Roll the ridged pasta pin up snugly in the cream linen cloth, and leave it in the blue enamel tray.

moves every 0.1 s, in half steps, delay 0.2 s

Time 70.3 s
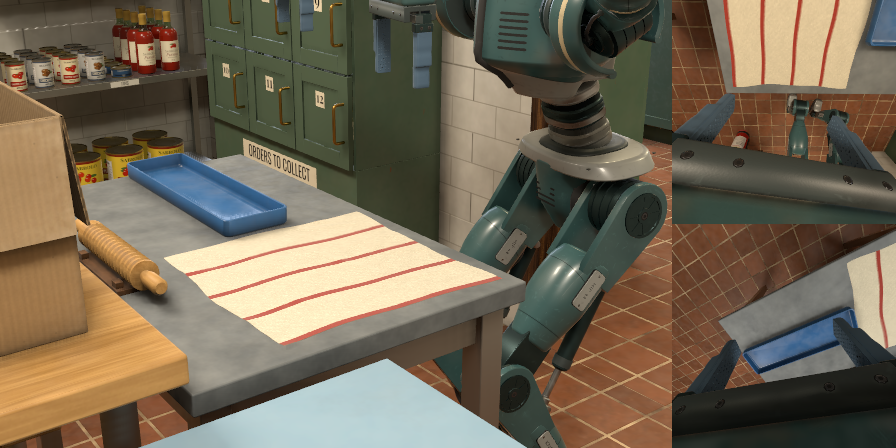C521 R481561654500600501537501407110e499518726 L520566568499600500463499593110e596509565

hold
B503501503
B512505511
B524510523
B536515534
B546520543
B553523550
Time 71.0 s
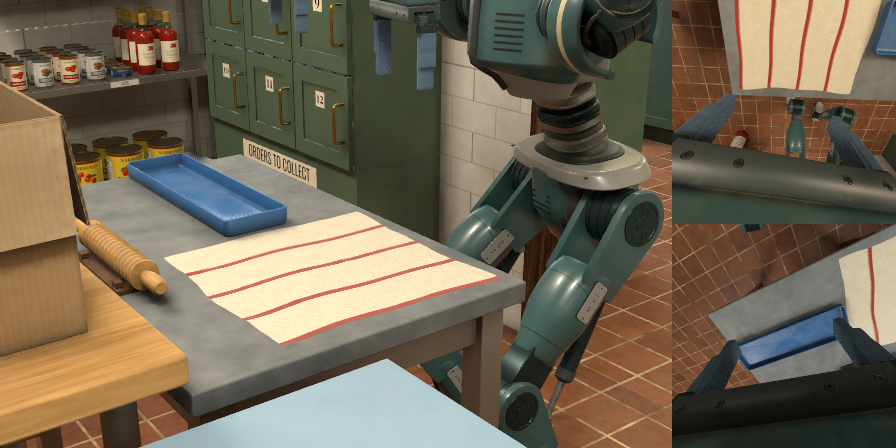C521 R476561641500600500543500410110e489518714 L521565557499600500458500591110e596509558

B557525555
B559526556
B558526555
B555525552
B549522547
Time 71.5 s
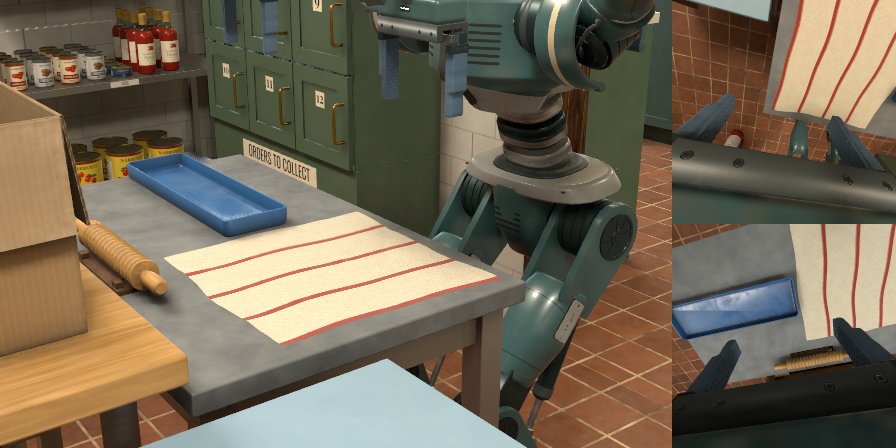C521 R465561593500600501560501420110e464518667 L525566520499600500441499580110e599509536

B541518539
B530513530
B519508519
hold
hold
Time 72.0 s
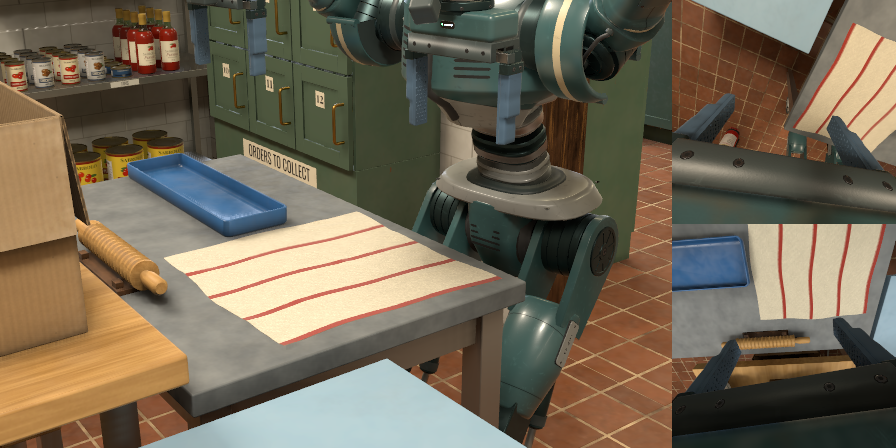C521 R463561561500600501569501428110e453518636 L532566496499600500431499572110e603509523

hold
hold
hold
hold
hold
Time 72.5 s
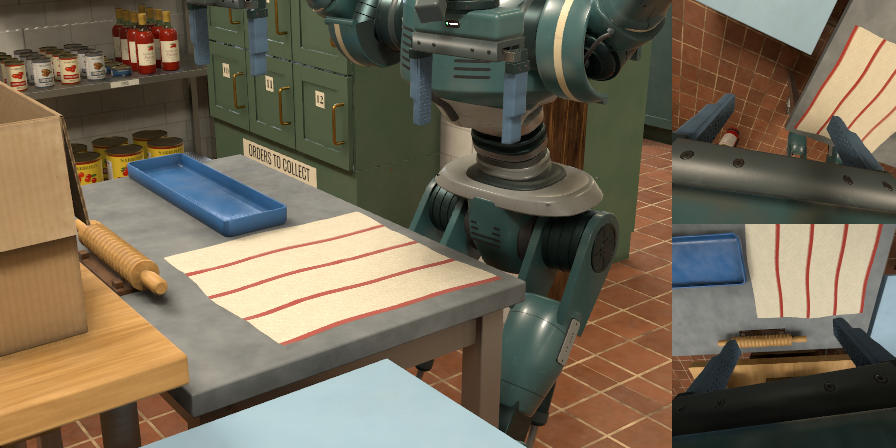C521 R463561560500600500570501428110e453518634 L532566496499600500430499572110e604509522

hold
L503500498500498500500
L513496494498494501500
L524492486497488502500
L537488480497482502500
L549488477498478504500
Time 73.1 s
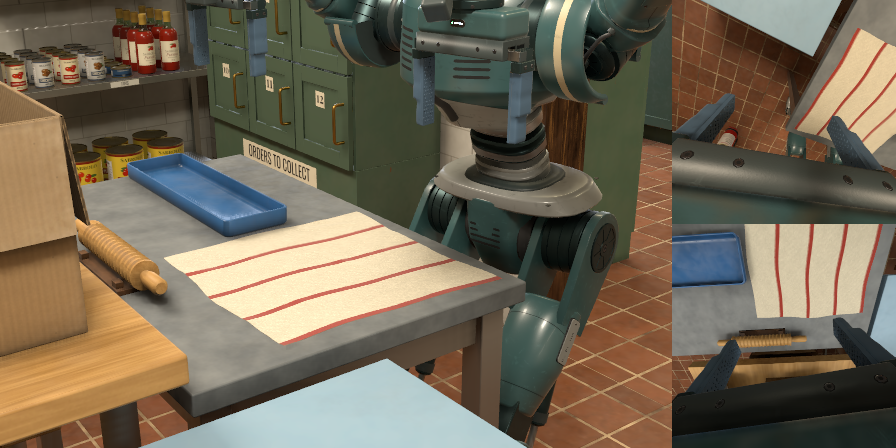C521 R463561560500600500570500428110e452518633 L535565494498600499427500569110e606509522

L560488475496474505500
L569490474497468507500
L574494475497464507500e568520515
L575500479498462508500e569526517
L573508483501462512500e572540515
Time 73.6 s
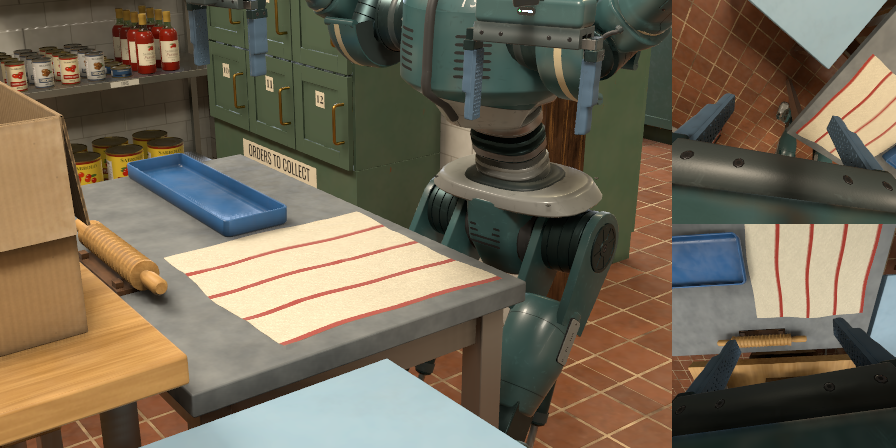C521 R463561560500600500570500428110e452518633 L549562488494600495414497550110e618512523

L572516489503460512500
L563526494506462513500
L549534501509464513500
L532540505509466513500
L514542510512470514500
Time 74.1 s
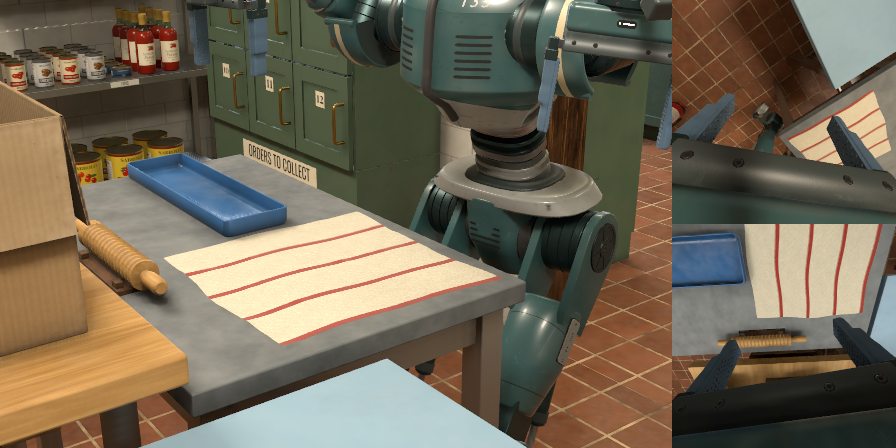C521 R463561560500600500570500428110e452518633 L569567485483598495402484513110e640529527

L497542517512474514500
L480542520512478514500e507582486
L465536523509484513500e497580481
L453530526508488512500e482576476
L442522529508490512500e471570471
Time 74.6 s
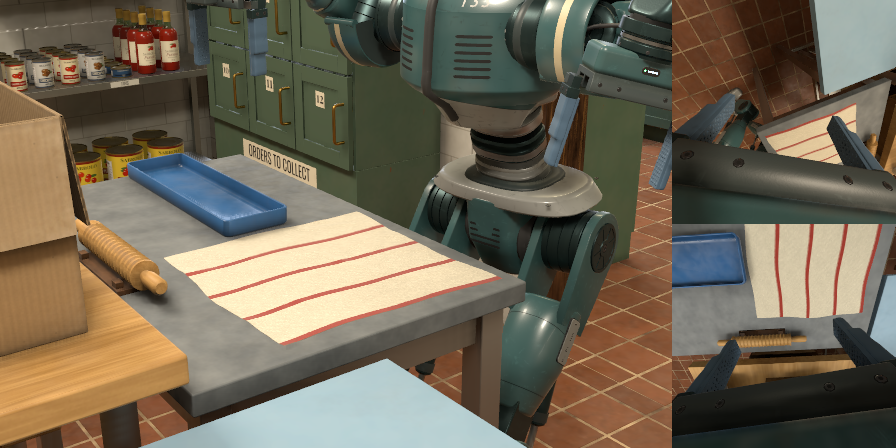C521 R463561560500600500570500428110e452518633 L567578489471596500405471489110e644550524

L438516529507494510500e464560471
L434508531504498509500e457550471
L434500531500498507500e455540472
L439494531500500507500e457530475
L445492529499502506500e456522477
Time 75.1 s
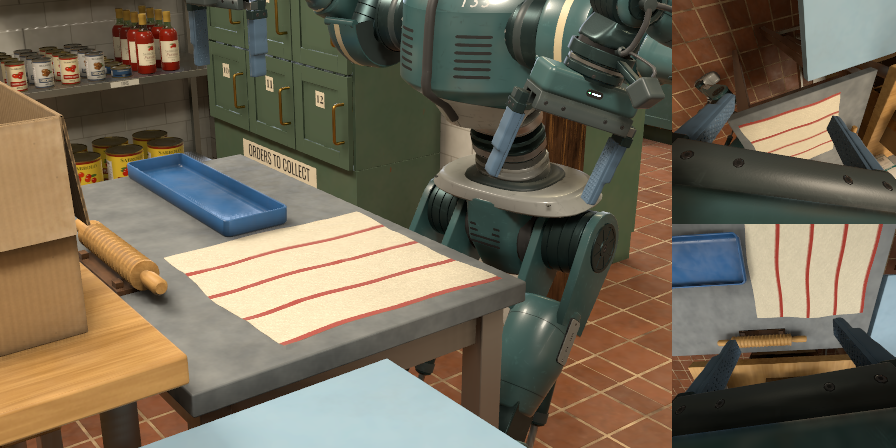C521 R463561560500600500570501428110e452518633 L551581497463593502409464483110e634565517

L453490526498502504500e461516480
L461490524498500504500e466510484
L470492520498500504500e476506489
L480494513e483504492
L490496507
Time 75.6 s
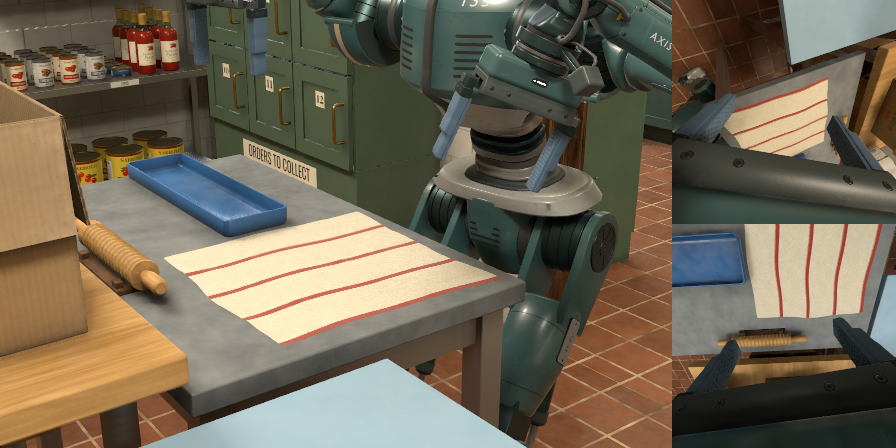C521 R463561560500600500570501428110e452518633 L539579504459591501410460484110e624569512

L497498502
hold
hold
R496506501500506500460 L487508494501498497460
R490512499500512500500 L469516489500492493460
R482522498498522501500 L446528483503486486460
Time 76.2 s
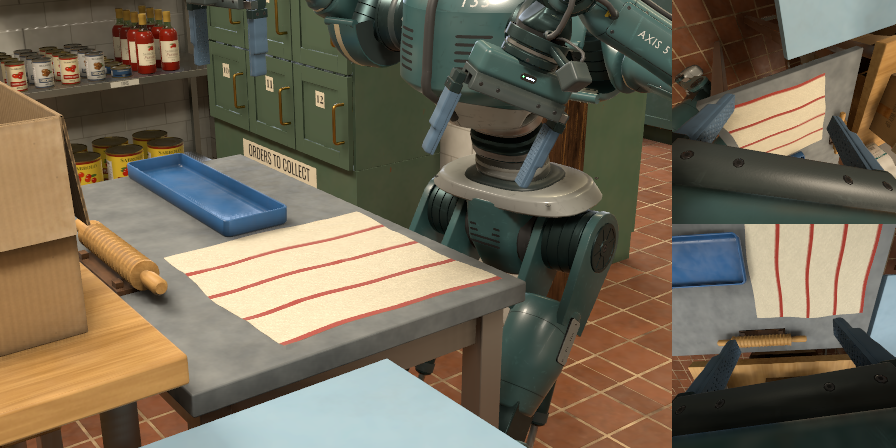C521 R463561560500600500570501428110e452518633 L538578505459591501410459484110e623569511

R474530498497530499500 L430538477504480481460e407506475
R472536497497534499500 L417546473503478476460e396492478
R469538497497536499500 L411548470502476474460e395480483
R471536495497538499500 L411548470502474474464e392474490
R469536497497538499500 L412546469503474476500e389478499
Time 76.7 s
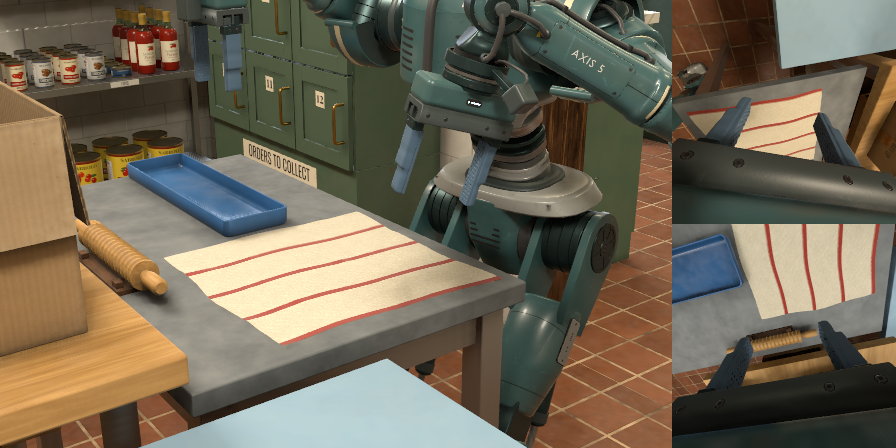C521 R457568559499600499550499414071e450521635 L521588499474597499408475469066e597570505

R469536497498538501500 L415544470503476476500e382488511
R469536497498538501500 L420542474503478479500e388490519
R469538497498538501500 L440532482502484484500
R471536495497538499500 L461520488501488490500
R472536497497538499500 L481510493
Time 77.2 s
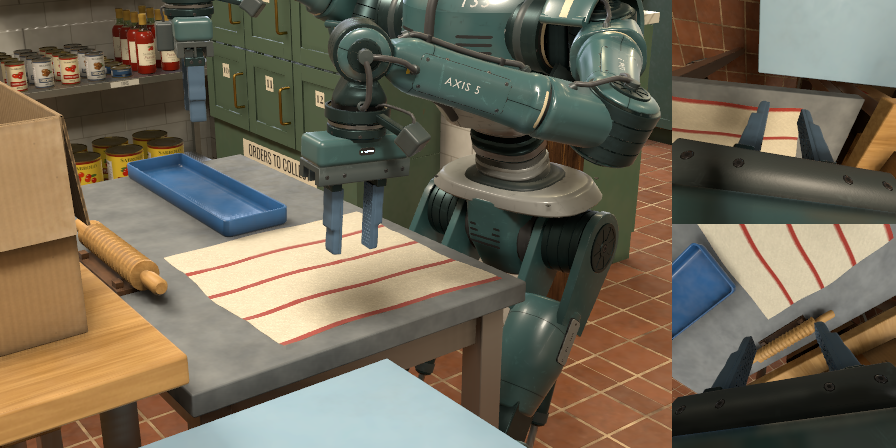C521 R449578559498600497517498401070e448524635 L498599491496600500414497449034e569566508

R470536498496536501500
R469536497497536502500
R469536497498538501500 L500500500500500500500
R471536495497538499500
R469536497497538499500
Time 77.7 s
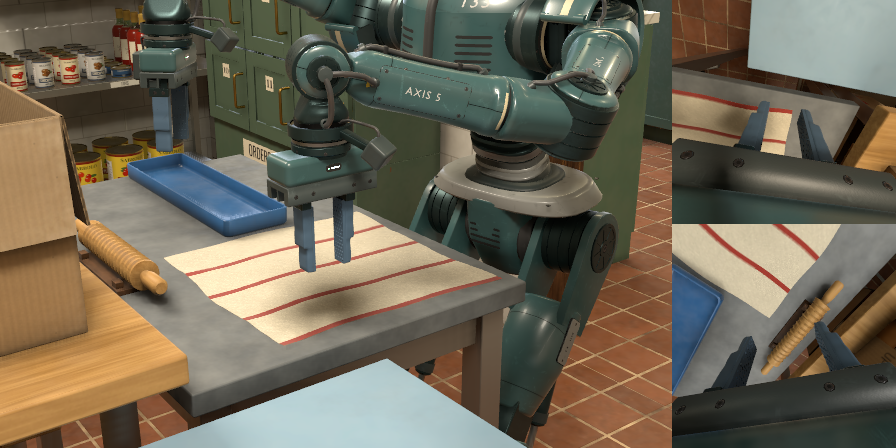C521 R442587558497600495486495401070e446528636 L495601490499600500416499446034e565566509

R470536498498538501500e498510494
R472536497498536501500e500508493
R469536497496536501500
R467538498496538501500
R467536498497538499500
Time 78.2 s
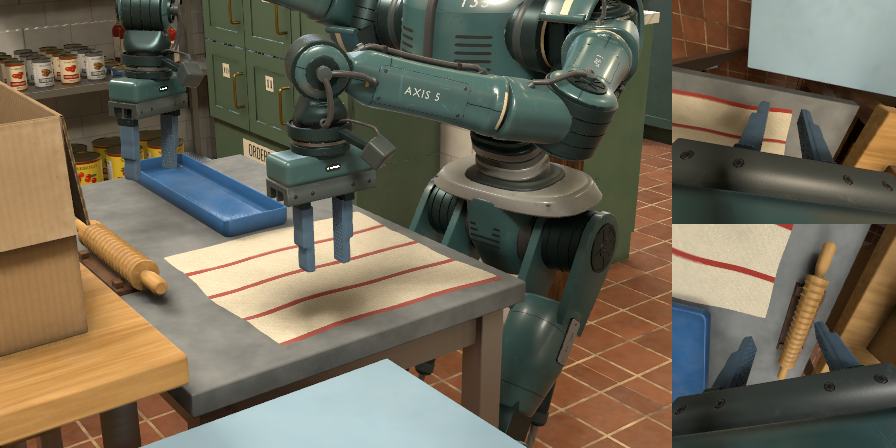C521 R433597557495600495450493414070e445532634 L495601490500600500416500446034e565566509

R472536497498536501500
R472534497498536501500
R473532496498534501500
R480526499497524499500
R487516499498516501500
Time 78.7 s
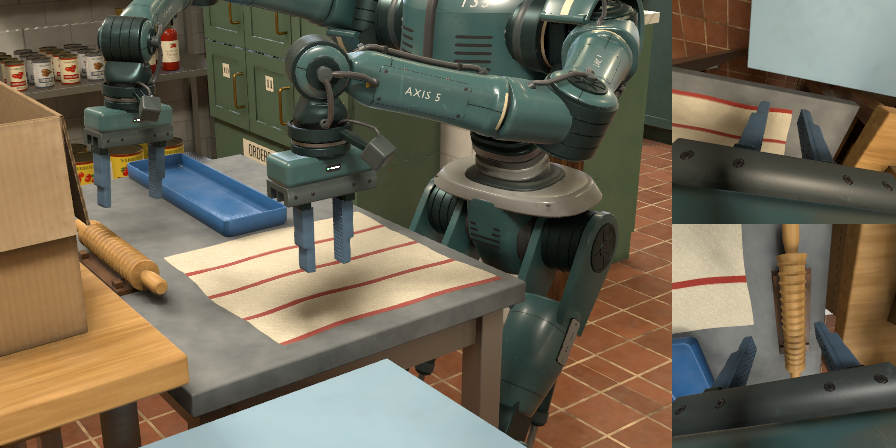C521 R426606556493600494426491433070e445536632 L495601490500600500416500446034e565566509

R491506501
R497502499500502500500
hold
hold
R498512501
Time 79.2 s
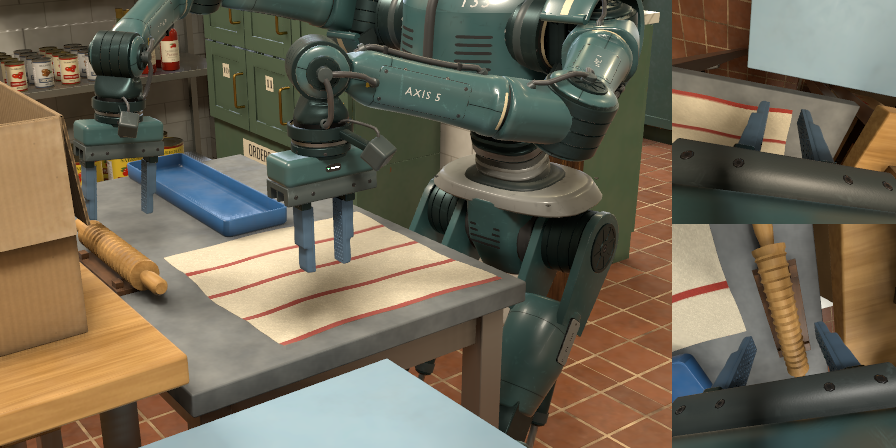C521 R422610556492599495418490444070e445539631 L495601490500600500416500446034e565566509

R494528502
R491544504
R489552502
R491552501
R494546499500500500460
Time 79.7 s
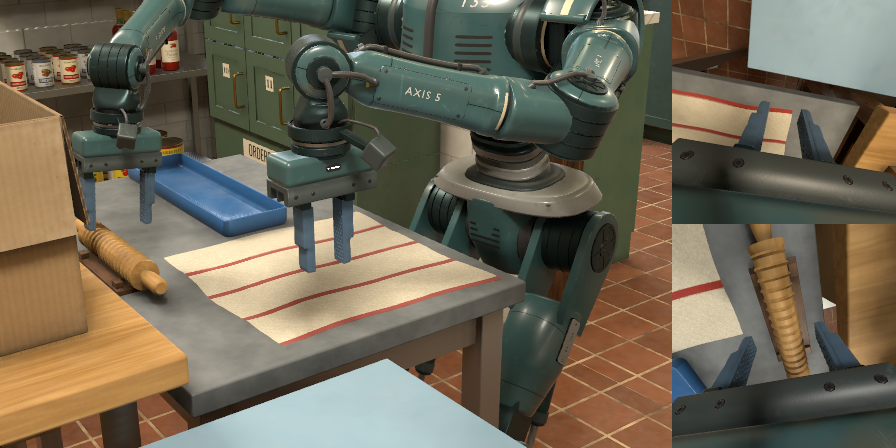C521 R421615557492600495418490444070e444541630 L495601490500600500416500446034e565566509

R496536498500500500460
R499526498500500500460
R500514500500500500460
R500504500500500500460
R500500500500500500460
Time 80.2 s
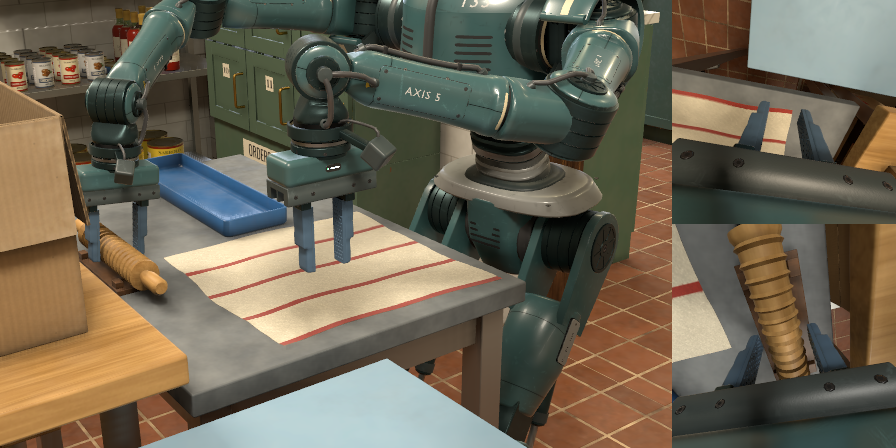C521 R420626556492600495418490444045e444548628 L495601490500600500416500446034e565566509

R500500500500500500490
R500500500500500500490
R500500500500500500490
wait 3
R500490500
R503480501
R513462498
R529452497e504458507
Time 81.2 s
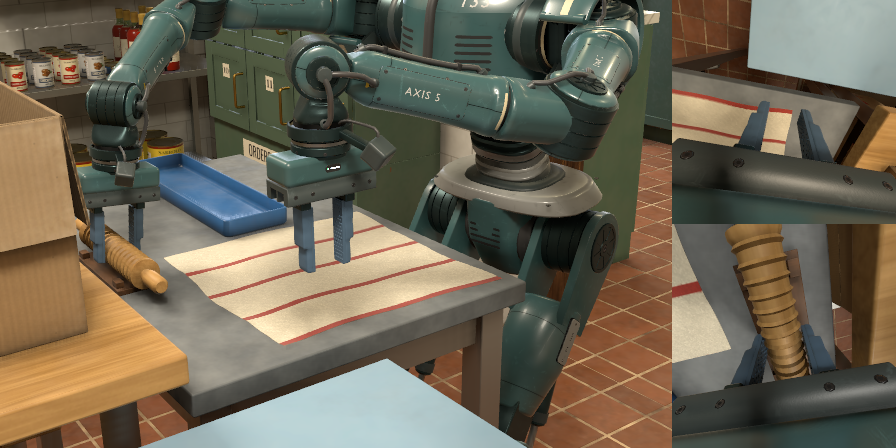C521 R420625557492600495418490444041e444547629 L495601490500600500416500446034e565566509

R554450495e506454506
R576462495e508458504 L502500499
R592478494501502497500
R601490493502502496500
R607500491
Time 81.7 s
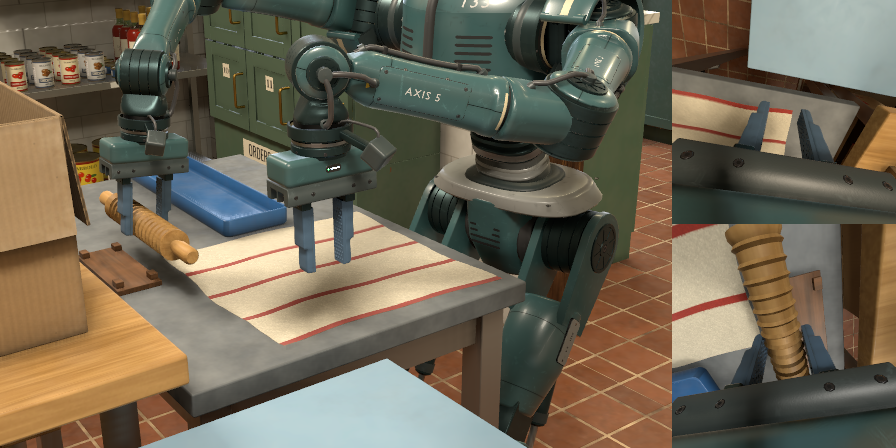C521 R433615556492600494418490444041e445539630 L495601490500600500416500446034e565566509

R607502491502502496500
R608504493502502496500
R605506493502502496500
R599514494
R589520494
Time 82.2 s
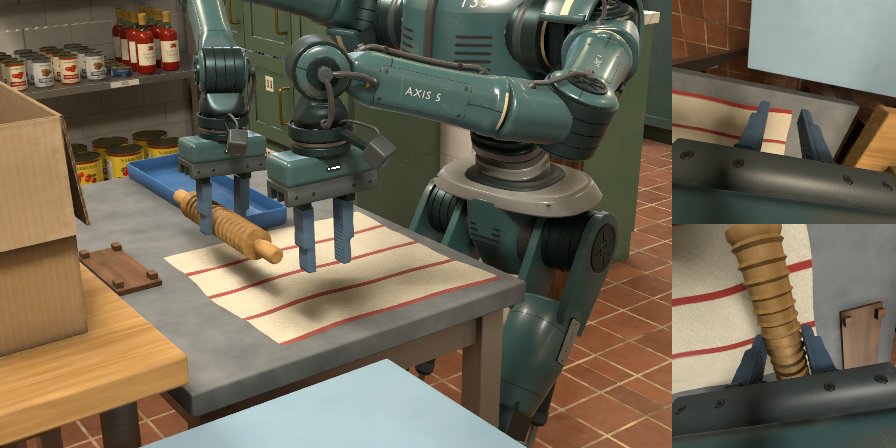C521 R464616553495600497416494446041e450533623 L495601490500600500416500446034e565566509

R579524493
R569526495502500499500e527502465
R551522497
R532514498
R514506500
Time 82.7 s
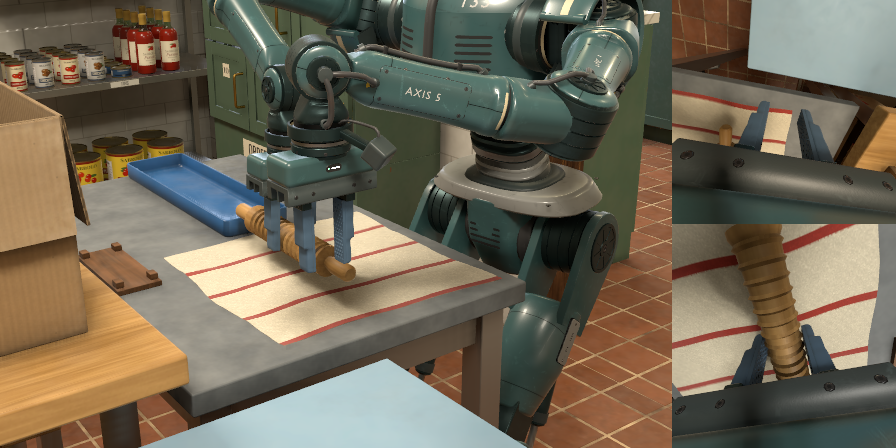C521 R484622552495600498416495446041e457533614 L495601490500600500416500446034e565566509

hold
hold
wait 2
R500506500
R499514498
R499522498
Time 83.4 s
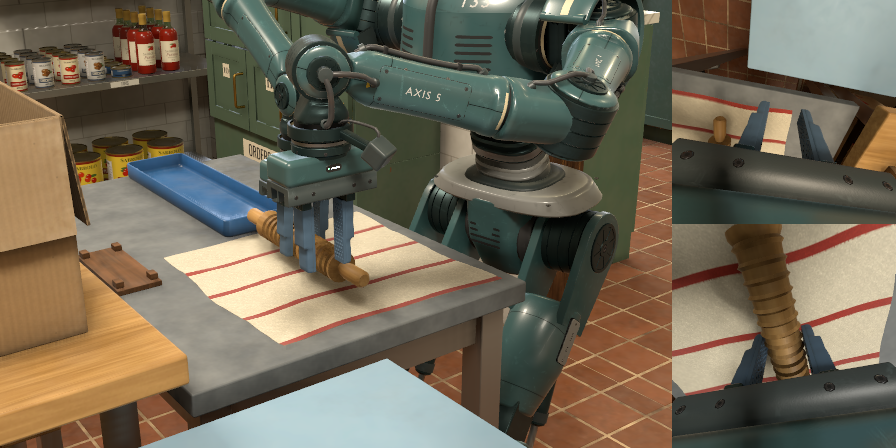C521 R486623552496600498416495446041e458534613 L495601490500600500416500446034e565566509

R500524500
R500520500
R500512500
R500506500
R501504502500500500513
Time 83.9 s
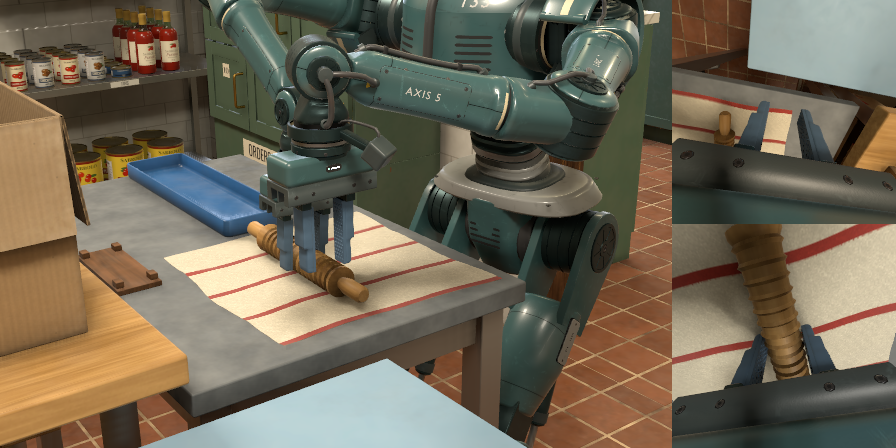C521 R485628552496600497416495446041e458537612 L495601490500600500416500446034e565566509

hold
hold
hold
hold
hold
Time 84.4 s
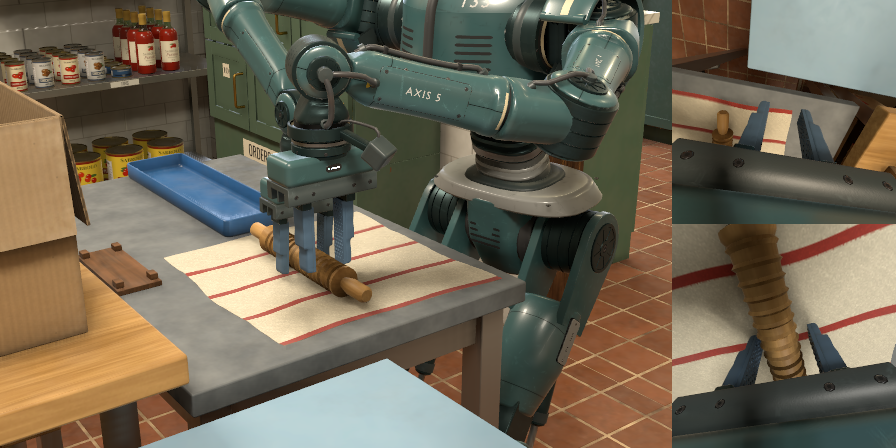C521 R486629552496600497416495446054e458537612 L495601490500600500416500446034e565566509

hold
hold
hold
hold
R500488500 L497504502
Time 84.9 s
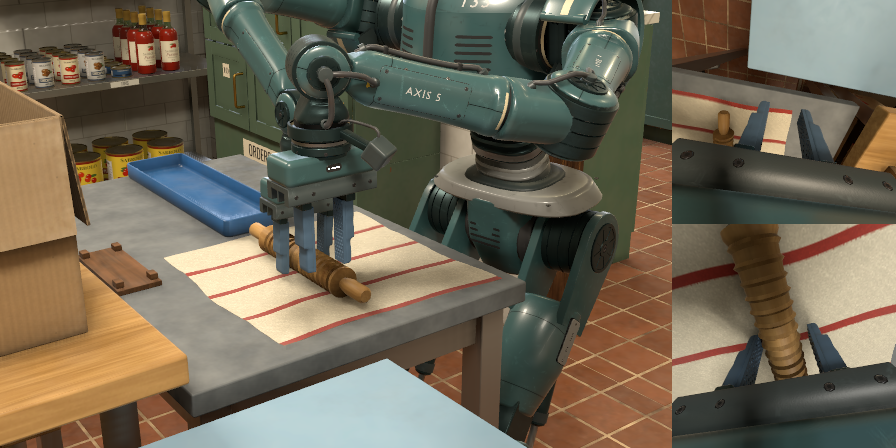C521 R486629552496600497416495446054e458537612 L495601490500600500416500446034e565566509

R498472501 L492508506
R491456504 L486516512
R478446507 L482520517
R453452517 L479524519
R428464526502500499481 L477524520
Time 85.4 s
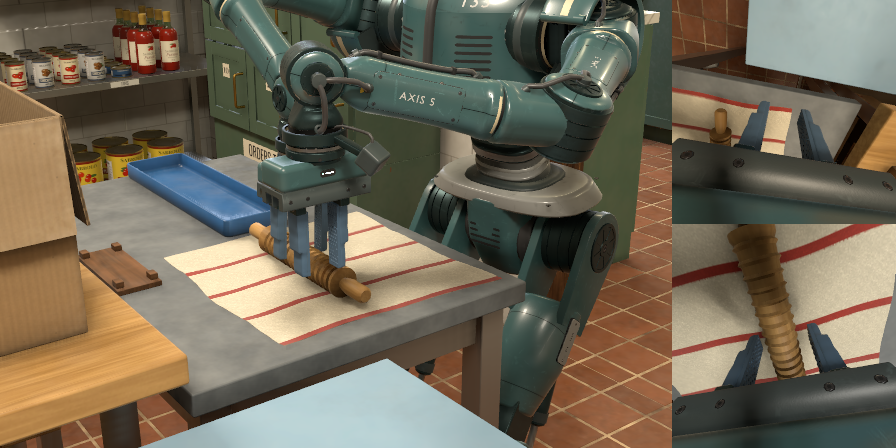C521 R484622552496600497416495446054e457534614 L493603492500600500416500446034e564567510

R408482532501500497500e460494560 L476526518
R396492535501500497500e462500559 L476526518
R393498537 L478526517
R396502538503500498500 L477524520
R399502536502500496500 L479524519
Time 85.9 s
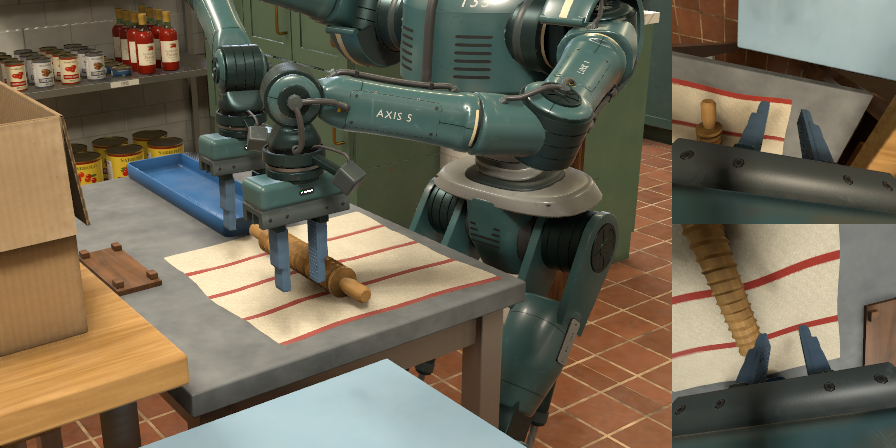C521 R460615561497600498416497446035e447532630 L486611497500600500416500446034e558570513

R407502533502500496500 L481522518
R428502526 L484516513
R452502518502500499500 L489510509
R477500508 L495506503
hold
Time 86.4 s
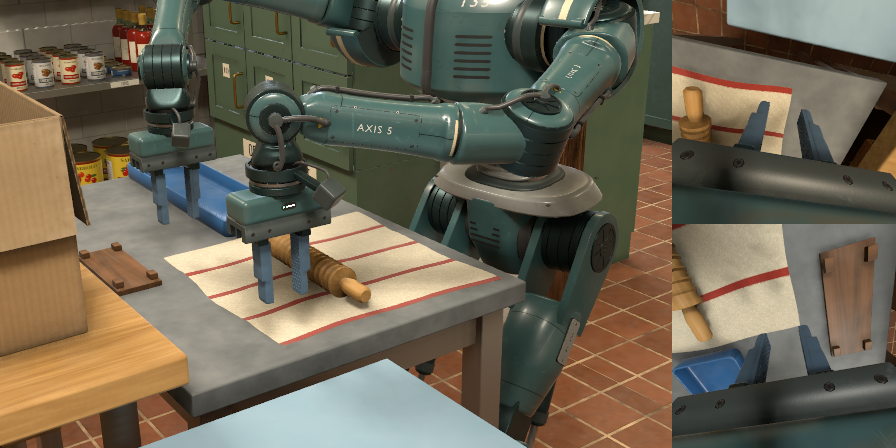C521 R439616569501600499416500446035e441536640 L482616501500600500416500446034e554572516

hold
hold
R501512497 L503512501
R502528496 L503528501
R504548495 L504546499
R504556492501500502500 L506556501
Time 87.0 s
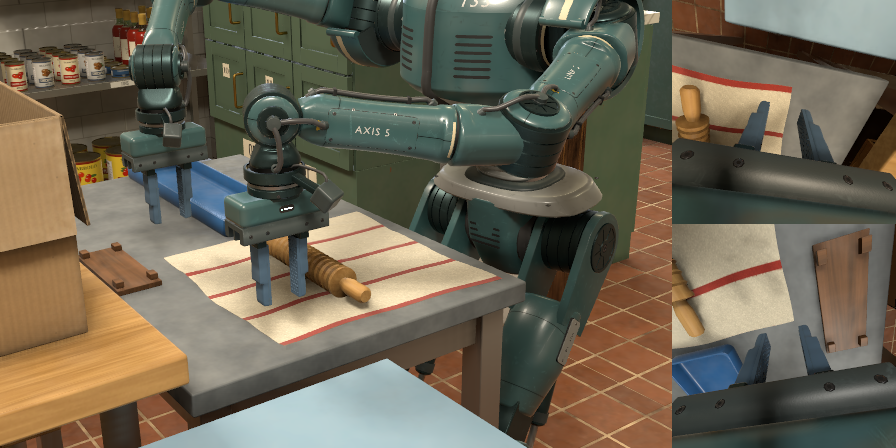C521 R438617569500600499416500446035e441537640 L482617501500600500416500446034e554573516

R504552495 L506552501
R502540496e503514486 L501540502
R502528499 L500528500
R500518500 L500518500
R499510498 L500518500
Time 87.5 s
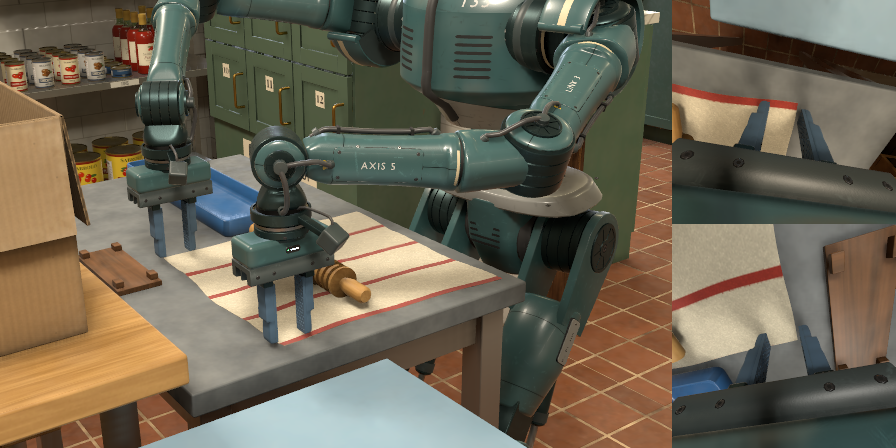C521 R439630567500600500416500446035e441543635 L482629501500600500416500446034e556579517

R499508498
hold
hold
R499508498500500500465 L500512500500500500465
L500508500
hold
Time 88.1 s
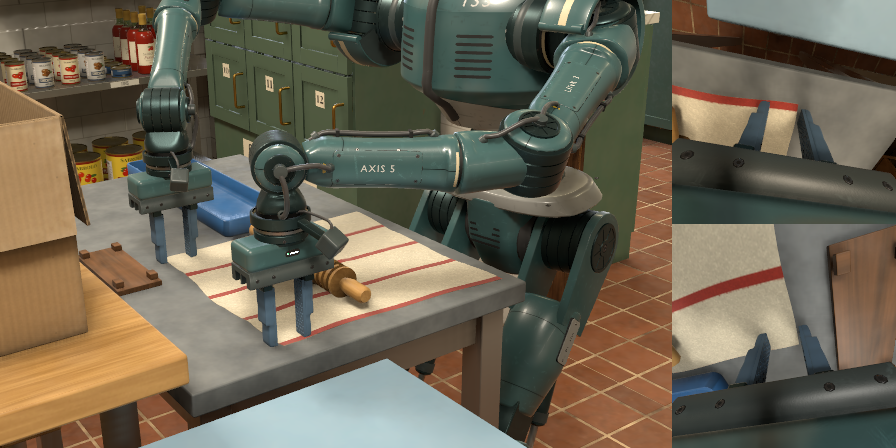C521 R439631567500600500416500446035e441544635 L482629501500600500416500446034e555579517

hold
hold
hold
hold
L502508499
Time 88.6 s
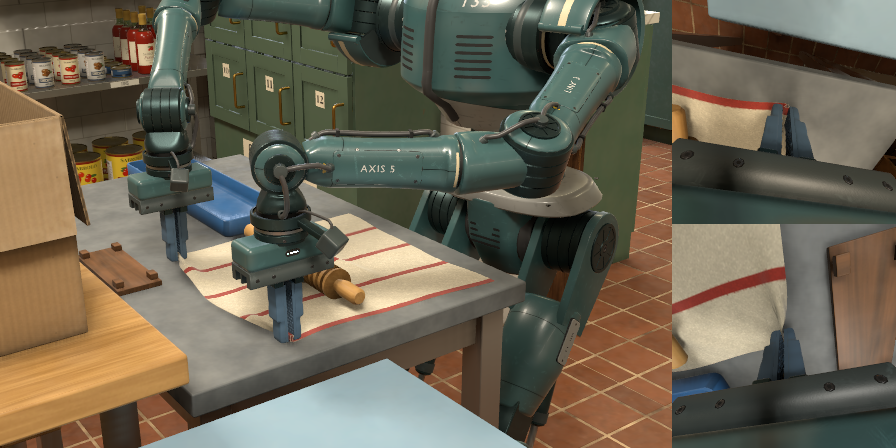C521 R439631567500600500416500446002e442544635 L482629502500600500416500446002e556579517

hold
hold
hold
hold
hold
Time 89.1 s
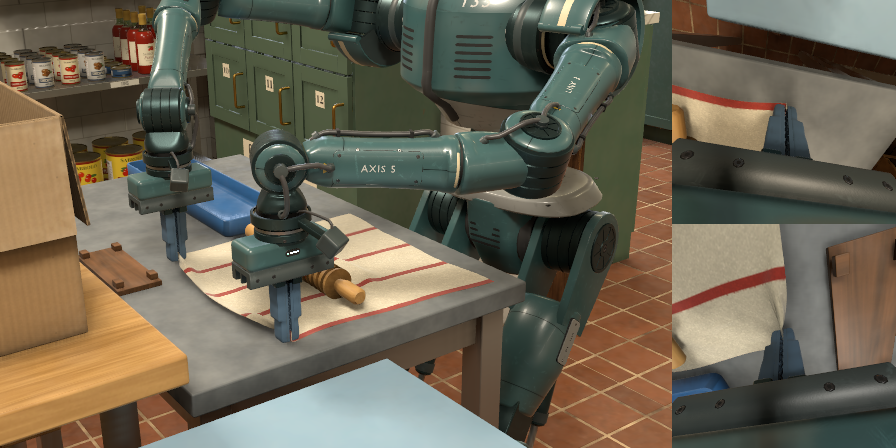C521 R439631567500600500416500446002e441543635 L482629502499600500416499446002e556579517

R503496505 L506494501
R508480509 L512480504e514488488
R520458516 L522458512
R535442525 L535442520
R550438536 L549438527
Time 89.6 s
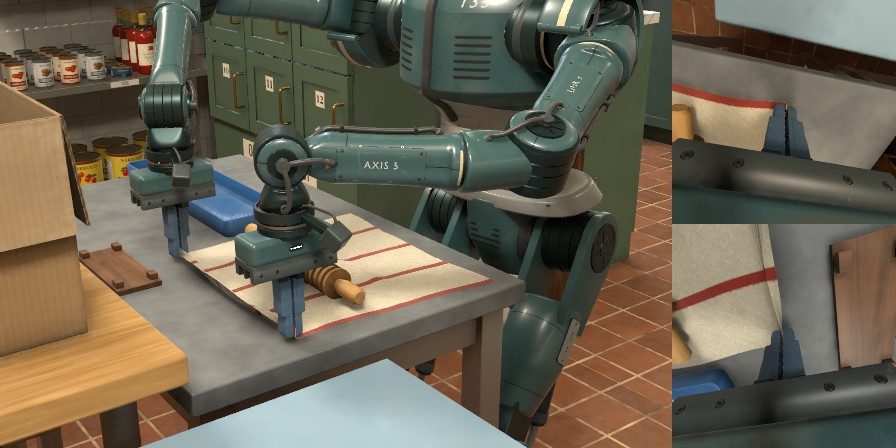C521 R441627569500600500416500446002e441540638 L485625503500600500416500446002e559577515

R560442544 L559442535
R571456549 L568456541e564484474
R576474553e505464533 L576472546e572480474
R575498551e504476521 L579496546e570494482
R570520547e502488511 L573518545e565510490
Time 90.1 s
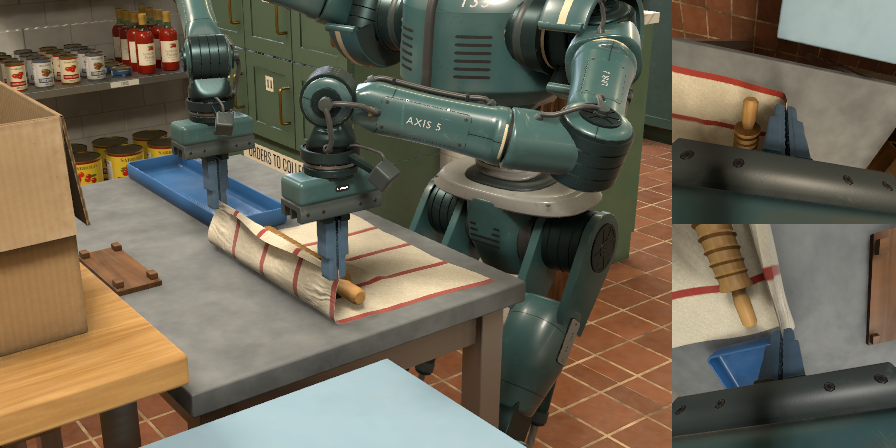C521 R458614580499600499416499446002e442529648 L501612513499600499416499446002e574574508

R557540539 L559540535
R540554528 L544554526
R520560516e490534485 L523560513
R502556503e487548487 L506554501
R486540493e491540489 L489540491
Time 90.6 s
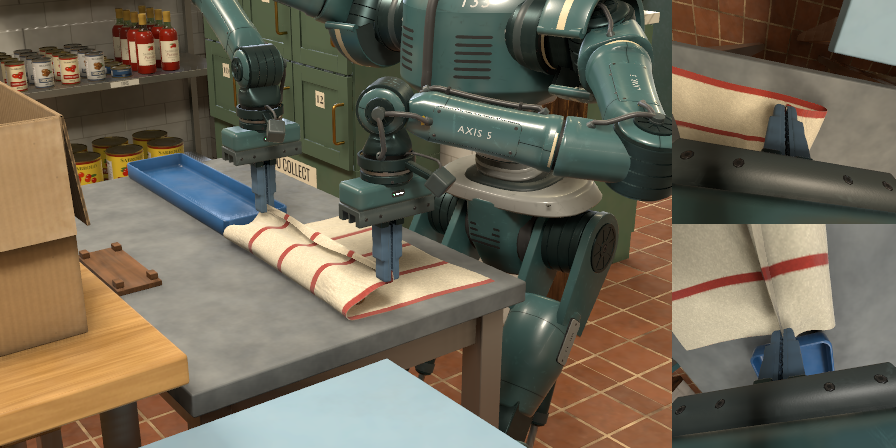C521 R471623589500600500416500446002e441531647 L514622521500600500416500446002e587579507

R476524485 L476524482
R467512479 L467512476
R461508478 L463506474
R457506475 L461504473
R456504474 L460504472
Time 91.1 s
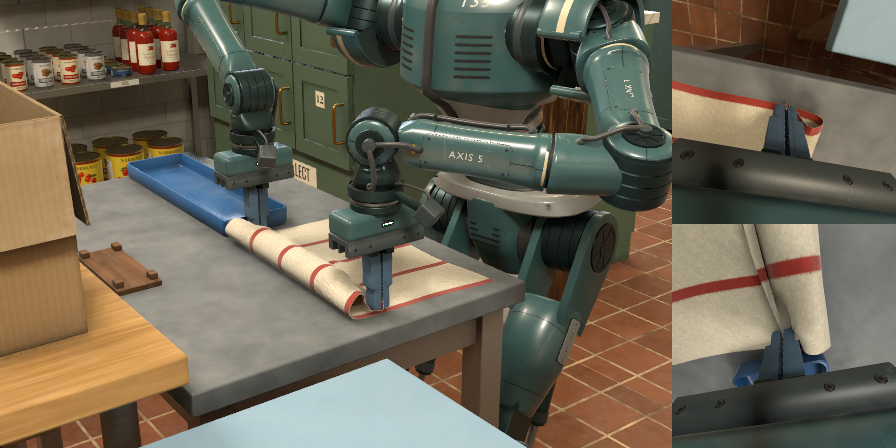C521 R466629586500600500416500446002e440537646 L509628518500600500416500446002e584581508

R463502477 L466502474
R472502483 L474502479
R483502492 L485502488
hold
hold
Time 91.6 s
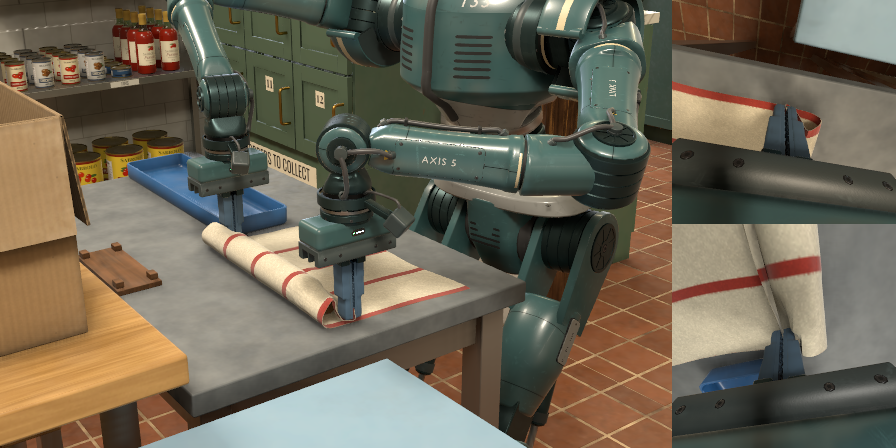C521 R458629580500600500416500446002e439539645 L501628513500600500416500446002e576580509

hold
hold
R501502502 L504500499
R505502504500500500518 L508500502500500500518
R506502506 L509500503
R507500507 L509500506
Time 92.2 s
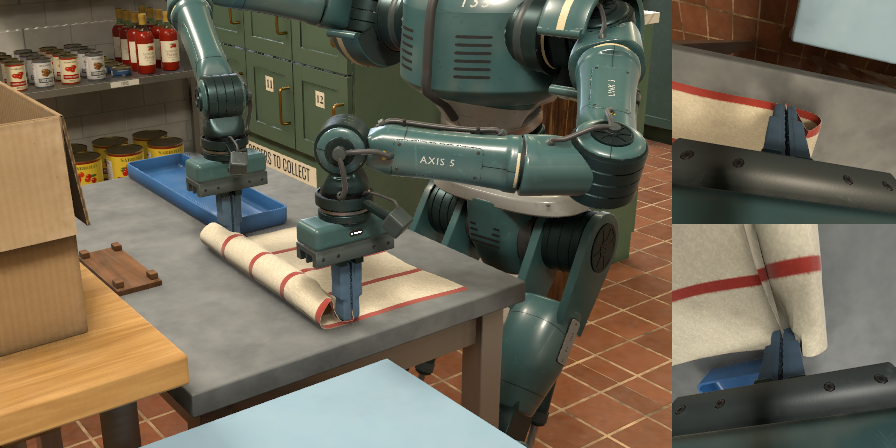C521 R458629580500600500416500446002e439539645 L501628513500600500416500446002e576580509

R505494504 L506494506
R503486501 L504486502
R503466501 L500466500
R502448499500500500517 L502446499500500500540
R502440484e511468498 L511428495500500500540e505464489
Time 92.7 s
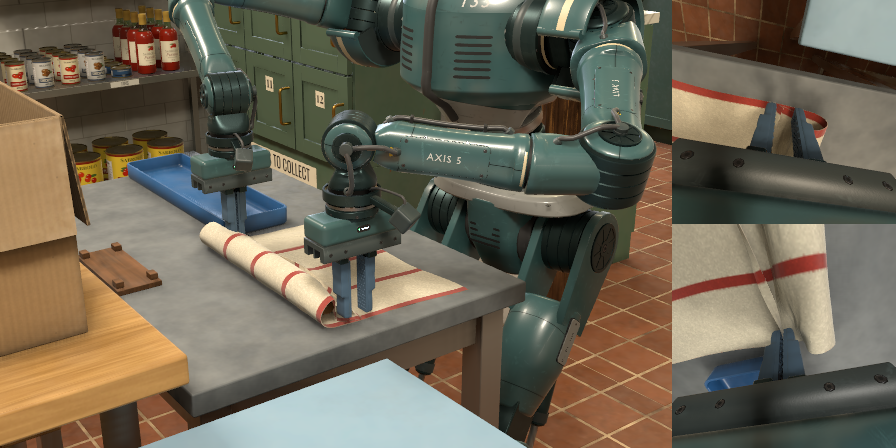C521 R459627582500600500416500446010e439537646 L503626514500600500416500446020e577579509

R503446465 L526422488500500500540e517458486
R502466431 L546422475500500500540e538444482
R504488404 L562426464e558446483
R505500389 L571424458e568442486
R504500387 L572426460e571438491
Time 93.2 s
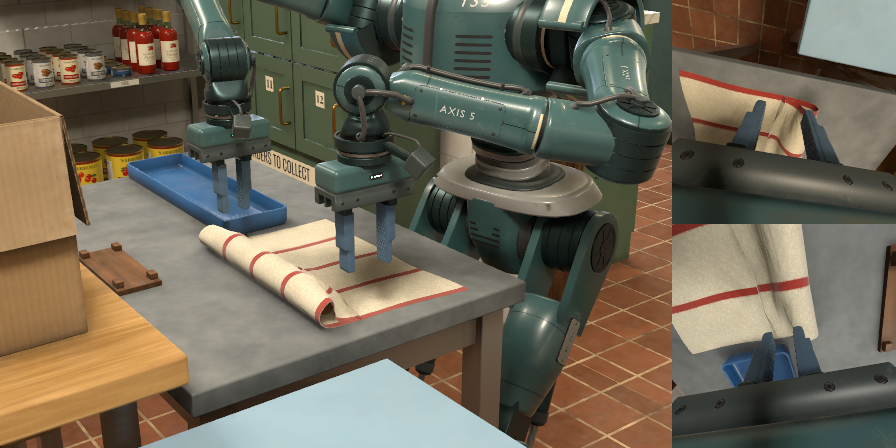C521 R460615571500600500416500446023e443533637 L510607510499600500416499446052e585567505

R504502390500500500500 L558440469e557446496
R504500390 L544456476
R502502405 L524478486
R501500430
R501502461
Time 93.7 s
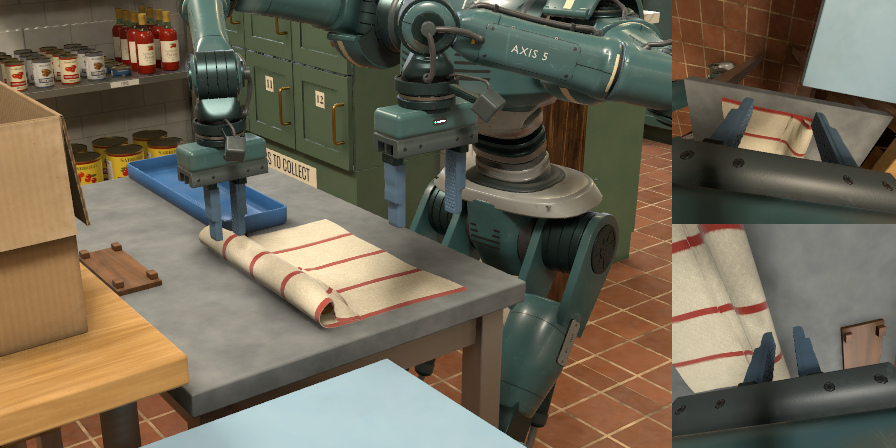C521 R461615542500600500416501446023e456542613 L525591502499600500416499446069e598557504

L498500501
hold
hold
hold
R501520502
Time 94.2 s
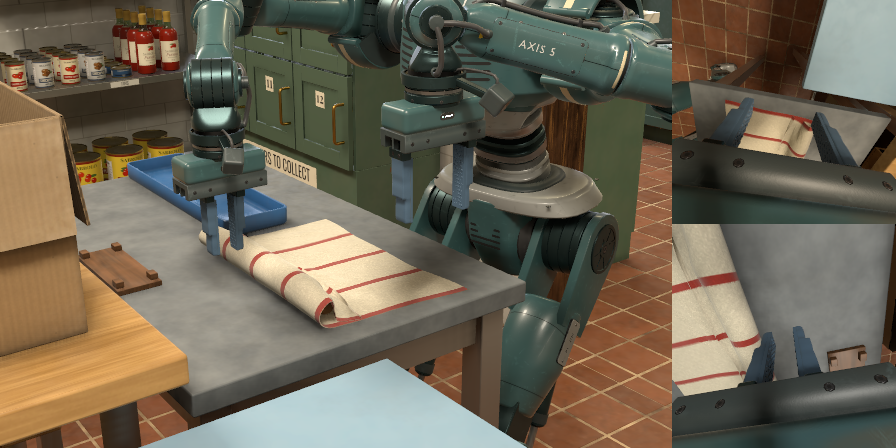C521 R461615535500600500416500446023e460544608 L526591502500600500416500446069e598557504

R506542506
R510560508
R514562510
R523540516
R530504521
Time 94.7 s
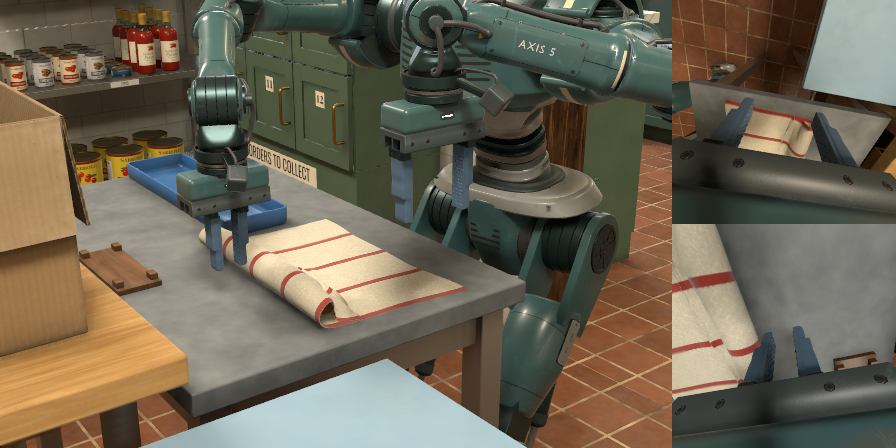C521 R463624536500600500416500446023e459549608 L526591502499600500416500446069e598557504

R539476527
R551464533e492452517
R560468540
R566478542
R569490546
